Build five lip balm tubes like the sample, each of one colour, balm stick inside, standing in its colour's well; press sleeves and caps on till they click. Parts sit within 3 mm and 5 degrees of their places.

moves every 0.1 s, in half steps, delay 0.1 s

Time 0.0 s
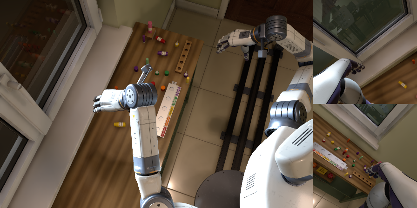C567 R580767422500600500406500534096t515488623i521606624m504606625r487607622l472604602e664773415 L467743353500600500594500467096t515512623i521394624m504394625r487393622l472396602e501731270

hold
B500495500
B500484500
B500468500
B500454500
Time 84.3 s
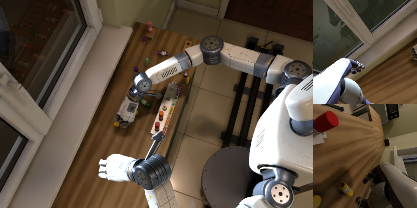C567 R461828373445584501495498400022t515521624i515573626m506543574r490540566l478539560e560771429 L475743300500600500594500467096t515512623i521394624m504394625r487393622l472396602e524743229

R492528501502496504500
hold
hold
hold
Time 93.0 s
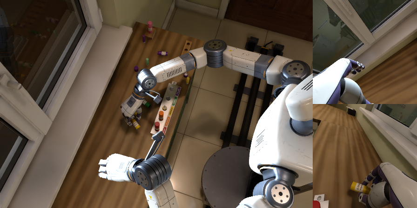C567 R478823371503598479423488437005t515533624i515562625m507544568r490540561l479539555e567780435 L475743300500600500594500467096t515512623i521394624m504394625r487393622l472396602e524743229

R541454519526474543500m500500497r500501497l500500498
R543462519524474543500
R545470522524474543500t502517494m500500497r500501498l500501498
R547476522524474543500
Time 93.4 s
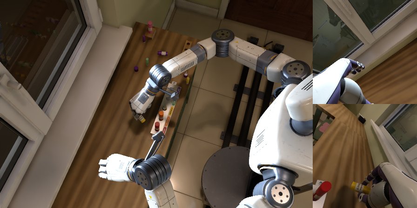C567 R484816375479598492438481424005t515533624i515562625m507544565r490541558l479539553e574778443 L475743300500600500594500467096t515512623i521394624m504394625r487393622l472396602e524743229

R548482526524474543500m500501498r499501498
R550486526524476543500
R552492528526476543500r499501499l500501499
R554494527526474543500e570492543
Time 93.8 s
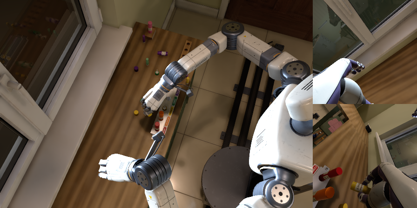C567 R493812380452588501458479412006t515533623i515562625m507545563r490542556l479540551e585778453 L475743300500600500594500467096t515512623i521394624m504394625r487393622l472396602e524743229

R554500529524474543500e574490541
R554502531524474543500
R557508533524474543500
R557516535524476543500
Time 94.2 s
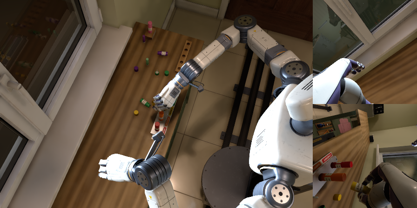C567 R502811386428569504480485403006t515533623i515562625m507545563r490542556l478541551e600776461 L475743300500600500594500467096t515512623i521394624m504394625r487393622l472396602e524743229

R555528533524476541500
R548542530521478538500
R535548524516484528500
R520550514510490517500
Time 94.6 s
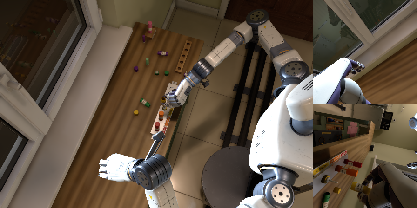C567 R512816392412547501498497400006t515533623i515562625m507545563r490542556l478541551e614774466 L475743300500600500594500467096t515512623i521394624m504394625r487393622l472396602e524743229

R509538505
R502522502
hold
hold
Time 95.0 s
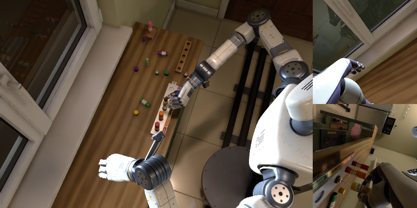C567 R514822393410543499501500400006t515533623i515562625m507545563r490542556l478541551e617774466 L475743300500600500594500467096t515512623i521394624m504394625r487393622l472396602e524743229

hold
R498512500498500496500
R496524501497500494500
R496534501497500494500
R498534500
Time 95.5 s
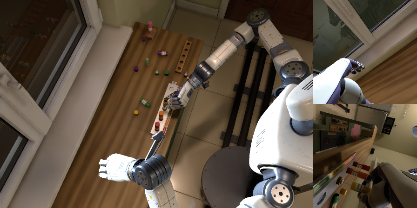C567 R513824393410544499501499400006t515533623i515562625m507545563r490542556l478541551e615773466 L475743300500600500594500467096t515512623i521394624m504394625r487393622l472396602e524743229

R500528500
R500520500
R500512500
R500508500t501513496i502486495r500501500
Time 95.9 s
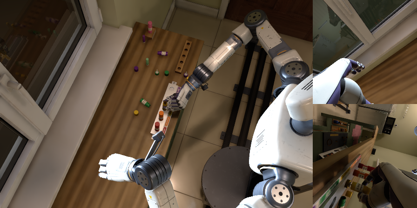C567 R513830393411546499501498400006t515533623i515562625m507545563r490542556l478541551e614774465 L475743300500600500594500467096t515512623i521394624m504394625r487393622l472396602e524743229

R500506500t500504499i501495499
R500506500t500499500i500501500r500499500
Rt500497500i500503500r500499500
Rt500495500i500505500
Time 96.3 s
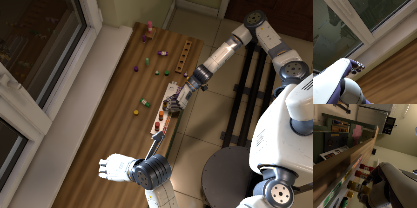C567 R513831393411545499501498400008t515531624i515564625m507545563r490542556l478541551e613775465 L475743300500600500594500467096t515512623i521394624m504394625r487393622l472396602e524743229

Rt500493500i500506500m500498503r500499504l500499501
Ri500504500m500498507l500498505
Rm500498508r500499507
R500498500499502492500t500493500i500506500m499500506
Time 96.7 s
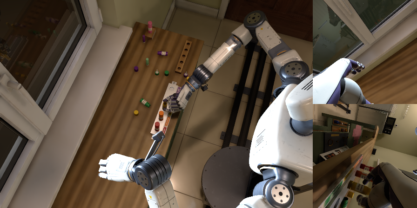C567 R513831393411545499501498400016t515525624i515570625m507543566r490541559l478540552e613775465 L475743300500600500594500467096t515512623i521394624m504394625r487393622l472396602e524743229

R502496498495506478500m499501504r500500504l500501503
R500492498491512463500m500501503r500500502l501501503
R500492500488516451500r500500502
R500490500485516445500m500500501
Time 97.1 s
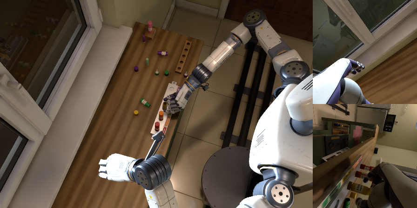C567 R514831393417556500497496400026t515519624i515575625m506543573r490540564l478540557e612773465 L475743300500600500594500467096t515512623i521394624m504394625r487393622l472396602e524743229

R500490500485516444500l500499501
R500492502485516444500
R498492502487516443500
R498492502487516443500
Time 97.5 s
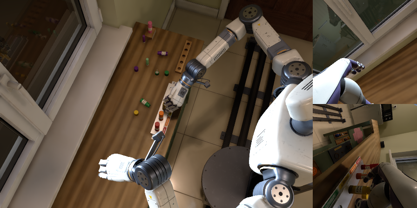C567 R515830394447585501481489402027t515518624i515576625m506543574r490540566l478539559e603765465 L475743300500600500594500467096t515512623i521394624m504394625r487393622l472396602e524743229

R498492502487516443500
R498494502487518443500
R499492504485518444500
R498494502485518444500
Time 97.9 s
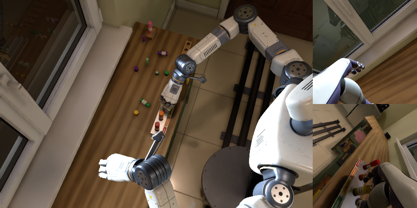C567 R516830394477597498468490406027t515518624i515576625m506543574r490540566l478539559e597763463 L475743300500600500594500467096t515512623i521394624m504394625r487393622l472396602e524743229

R499494504485516444500
R499496504487516445500e457496477
R501496504487514449500
R500500502491510463500
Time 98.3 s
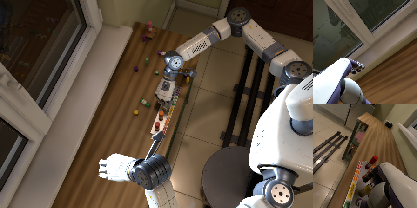C567 R517828394514598488455495411027t515518624i515576625m506543574r490540566l478539559e589763459 L475743300500600500594500467096t515512623i521394624m504394625r487393622l472396602e524743229

R500510500495506480500
R500518500
R502524502
R502524502
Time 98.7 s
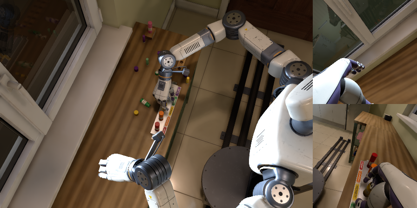C567 R518830394530594483450500413027t515518624i515576625m506543574r490540566l478539559e585764456 L475743300500600500594500467096t515512623i521394624m504394625r487393622l472396602e524743229

R502530504m500500501
R505532505
R505534507
hold
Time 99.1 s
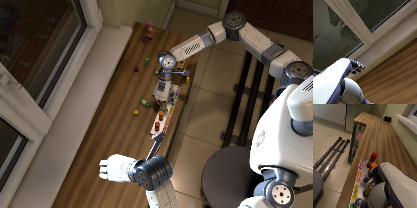C567 R517830394527594482450498413027t515518624i515576625m506543573r490540566l478539559e585766456 L475742299500600500594500467096t515512623i521394624m504394625r487393622l472396602e524743229

Rm500500503
R507524505
R507512505
R504490503m501500504e496486501
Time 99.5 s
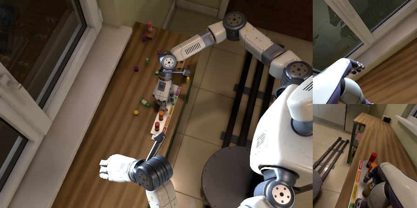C567 R517830394527595482450498413027t515518624i515576625m506543573r490540566l478539559e585766456 L476743299500600500594500467096t515512623i521394624m504394625r487393622l472396602e524743229

R502466504e499472504
R502456500
R502468500m500500499
Rm499500498
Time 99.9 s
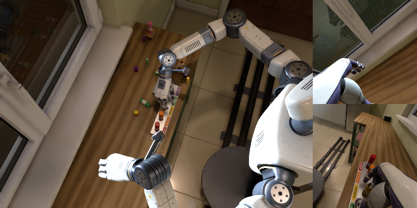C567 R518825394529594483450500413027t515518624i515576625m507543576r490540566l478539559e586762457 L475743300500600500594500467096t515512623i521394624m504394625r487393622l472396602e524743229

hold
Rm500500499
hold
hold
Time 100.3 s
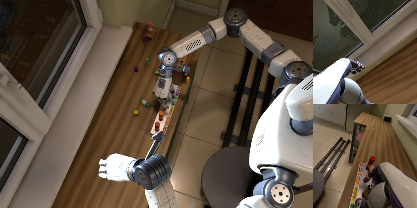C567 R518824394530594483450500413027t515518624i515576625m506543575r490540566l478539559e585761457 L475743300500600500594500467096t515512623i521394624m504394625r487393622l472396602e524743229

R510492513502502502500t500502500i500498500
R522484529505506505500t501509499i501492499m500500498r500500499l501500499
R537480552507512511500t500503500i500497500m500500499r500500501l501500500
R549484566512518515500t501509499i501492499m500500497r500500498l500500498
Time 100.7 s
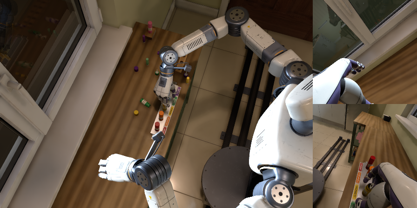C567 R520822398527595484448501414020t515523623i516571625m506543573r490540565l479539559e592759461 L475743300500600500594500467096t515512623i521394624m504394625r487393622l472396602e524743229

R554490574514522516500t500499500i499500500m500500501r500500501l500500501e600474543
R552494572514524516500t500507499i500492498m500500499r500500499l500500499e604476537
R549498570514524518500t500499501i499500500m500500502r500500501l500500501e603480529
R551502570514522518500t500507499i501493499m500500499r500500498l500500499e606486523
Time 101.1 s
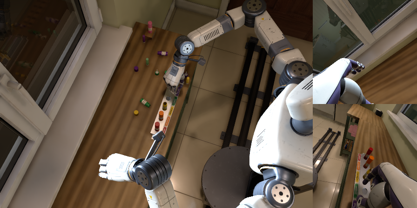C567 R530820412514598490436501423013t515527623i516566624m506543573r490540565l479539558e612755469 L475743300500600500594500467096t515512623i521394624m504394625r487393622l472396602e524743229

R552504574514522518500t500500501i500500501m500500501r500500501l500500501e603486515
R552510572514520514500t499496501i499504501m500500501
R542518557509514511500
R529524539507508507500
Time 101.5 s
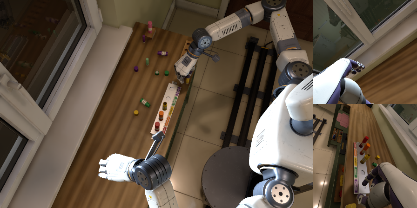C567 R538821425503600497427500432012t515528624i516566625m507543573r490540566l478539559e627753471 L475742300500600500594500467096t515512623i521394624m504394625r487393622l472396602e524743229

R513518521t500499500
R503508508502502500500
hold
hold
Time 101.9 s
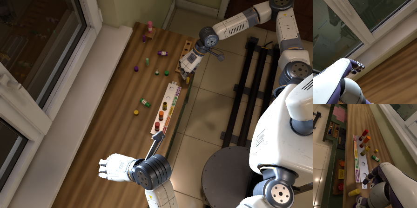C567 R541824430500600500424500435017t515524624i515570625m507543574r490540566l478539559e633754471 L475743300500600500594500467096t515512623i521394624m504394625r487393622l472396602e524743229

hold
R498514500
R498526500t500505500i500496500
R500534500
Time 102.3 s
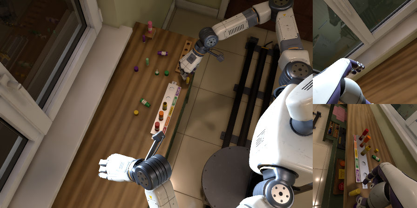C567 R541826430500600500424500435017t515524624i515570625m507543574r490540566l478539559e632754471 L475743300500600500594500467096t515512623i521394624m504394625r487393622l472396602e524743229

R500532500i500496500
R500522500t500504500i500495500
R500512500t500504500
Ri500495500
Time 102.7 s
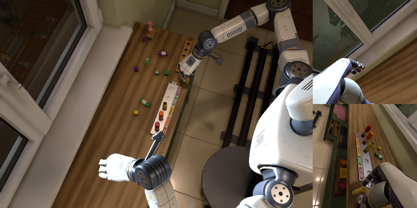C567 R541831430500600500424500435009t515530624i515564625m507543574r490540566l478539559e631755471 L475743300500600500594500467096t515512623i521394624m504394625r487393622l472396602e524743229

R500502500t500504500i501495500
Rt500504500i501495500
Rt500504500i501495500
Rt500503499i500496499
R495492495t501508497i501491497m500500498r500500498l501500498
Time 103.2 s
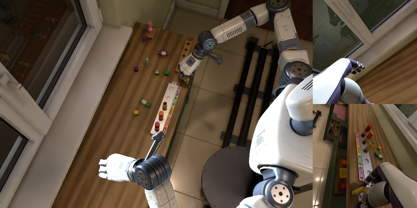C567 R541831430500600500424500435003t515533625i516560626m507543574r490540566l478539559e631756471 L475743300500600500594500467096t515512623i521394624m504394625r487393622l472396602e524743229

R490474487500502500500t501513495i502487494m500500497r500500497
R476454471500504502500t501514495i502487495m500500497l501501497
R459442449500508500500t501515495i502487495m500500497r500500497
R445440431500510500500m500500497r500500497l501500498
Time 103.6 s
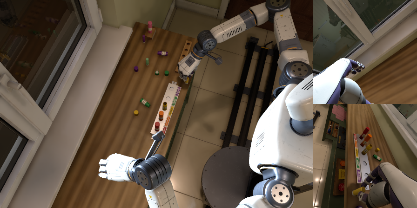C567 R538826426500600500423500437001t515534624i516558625m507543571r490540563l479540557e627754471 L475743300500600500594500467096t515512623i521394624m504394625r487393622l472396602e524743229

R437444421500512500500m500500497r500500497l500500498e421480494
R435450418500512500500
R433452416500512500500m500500497r500500497l500500498
R432456414500512500500
